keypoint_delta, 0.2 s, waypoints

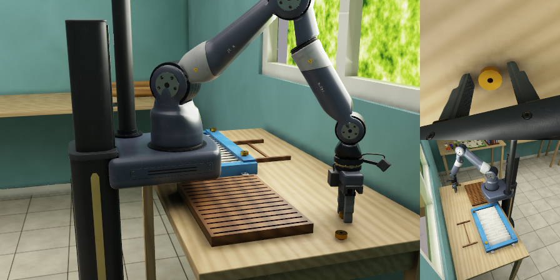R 340 459 1054, 1 100 0, -2 0 -100, 46. Base. Camera 448, 0 24 97, 100 0 0

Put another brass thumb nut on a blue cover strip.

R500500500499499471500499529
